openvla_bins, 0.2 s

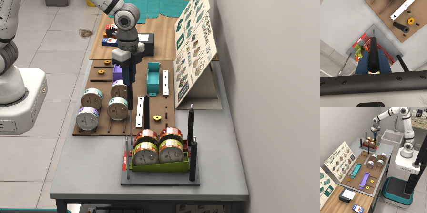R -103 -89 1557, 0 84 54, 64 -41 65, 18. Base. Camera 1044, 1 -84 -54

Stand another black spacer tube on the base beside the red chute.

128 136 133 128 128 128 28 128 128 128
